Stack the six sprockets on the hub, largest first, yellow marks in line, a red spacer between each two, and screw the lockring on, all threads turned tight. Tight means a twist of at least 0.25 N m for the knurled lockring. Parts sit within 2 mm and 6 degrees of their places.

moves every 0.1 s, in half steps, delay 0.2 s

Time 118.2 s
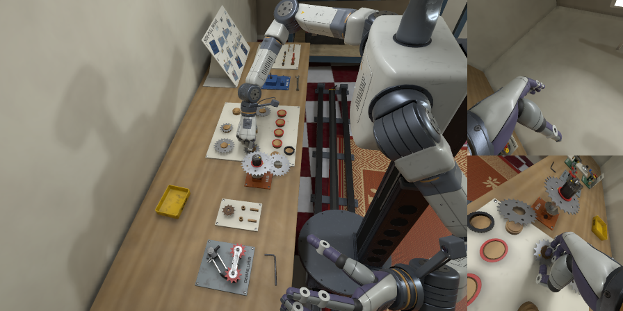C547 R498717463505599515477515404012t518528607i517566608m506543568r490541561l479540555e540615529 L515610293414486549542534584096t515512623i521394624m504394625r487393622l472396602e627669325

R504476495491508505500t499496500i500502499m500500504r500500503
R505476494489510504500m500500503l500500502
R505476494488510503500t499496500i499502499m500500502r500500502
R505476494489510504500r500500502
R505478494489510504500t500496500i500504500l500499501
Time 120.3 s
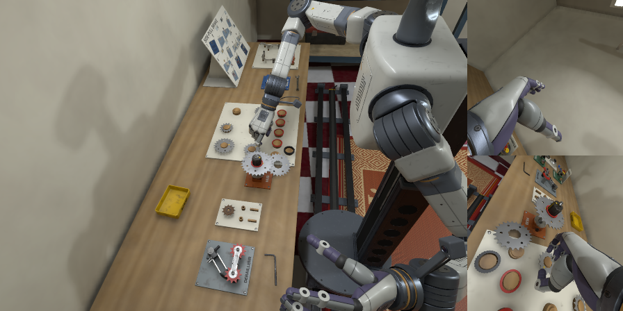C547 R512706457495599509440505420025t517519607i517574608m506543574r490541566l479539560e557624541 L515609293414486549542534584096t515512623i521394624m504394625r487393622l472396602e627669325

R545514459508532510500
R544520452509528509500
R544526445510528507500
R541526444510526507500
R535522452507522508500
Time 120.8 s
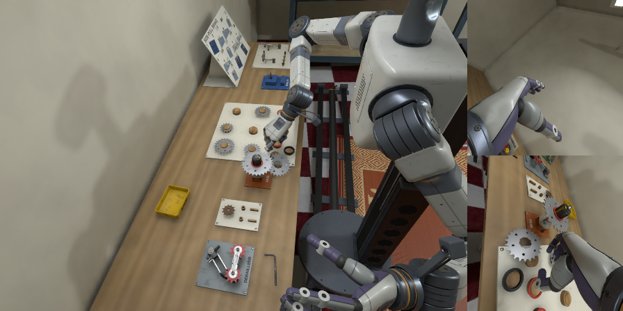C547 R523709448491598519420505440023t517520607i517574608m506543574r490541566l479539560e554643532 L515610293414486549542534584096t515512623i521394624m504394625r487393622l472396602e627668325

R527516464506516505500
R515510481503510503500
hold
hold
hold
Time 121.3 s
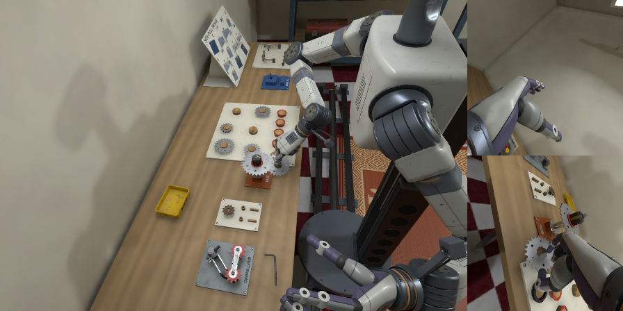C547 R529714438490596525412503453023t517520607i517574608m506543574r490541566l479539560e551655521 L515610293414486549542534584096t515512623i521394624m504394625r487393622l472396602e627668325

hold
hold
hold
R500514504e499498502
R499526508
R497528507
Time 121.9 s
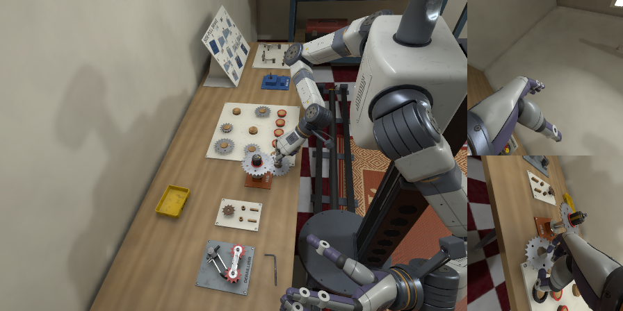C547 R529714438490596525412503453023t517520607i517574608m506543574r490541566l479539560e551655521 L515610293414486549542534584096t515512623i521394624m504394625r487393622l472396602e627669325

R497522507
R498516504
R498512504
R499510502
R499508502
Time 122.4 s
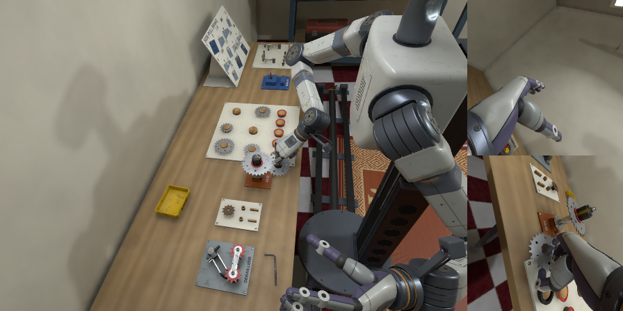C547 R529720440490596525412503453023t517520607i517574608m506543574r490541566l479539560e552656522 L515610293414486549542534584096t515512623i521394624m504394625r487393622l472396602e627669325

hold
R500502500
Rt500504500i500495500
hold
Ri501495500
Rt501503500i501495500
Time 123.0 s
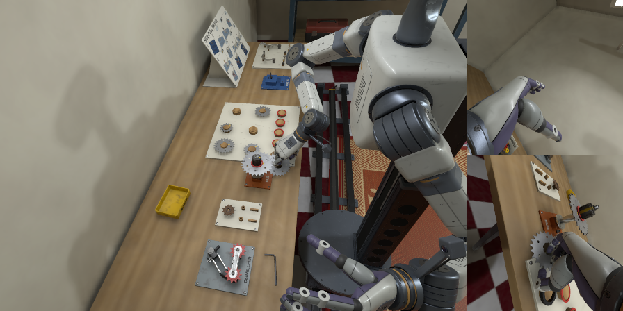C547 R529721440490596525412503453020t517522607i517571608m506543574r490541566l479539560e553656522 L515610293414486549542534584096t515512623i521394624m504394625r487393622l472396602e627669325

Ri501495500
Rt500499499i500498499
Rt499502498i500497498m500500498r500500499l500500498
Rm500500497r500500497
Rt500505499i501495498m500500497l500500497
Ri501494498m500500497r500500497
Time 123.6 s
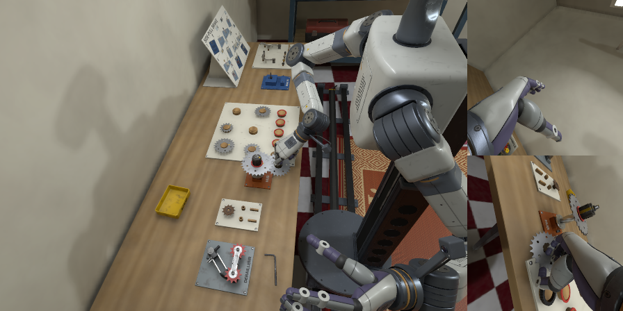C547 R529721440490596525412503453016t517524606i517567608m506543573r490541565l479539559e553656522 L515610293414486549542534584096t515512623i521394624m504394625r487393622l472396602e627669325

Rt500505499m500500497r500500497l500500498
Rt500505498i501493497l500501498
R500498500t500506498i501492497m500501498r499501498l500501498
R500494500
R499492502t501507497i502491496m500501498r500501498l500501498
